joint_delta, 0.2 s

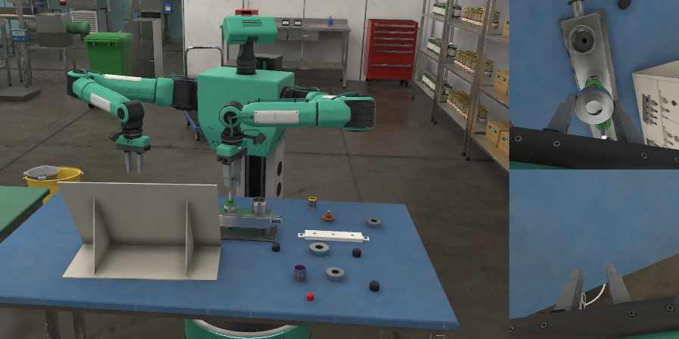R joints 105 65 -105 132 -87 84 -113, 423 -273 970, 0 1 -100, 0 -100 -1, 33. L joints 104 39 -97 114 100 -88 158, 507 135 1024, 0 1 -100, 99 -11 0, 50. Torso joints 612. Base. Camera 1953 747 1634, -88 -33 -34, -36 93 2

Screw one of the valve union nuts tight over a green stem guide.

R500500500501501500500500 L497491500496497505505484 B500500500
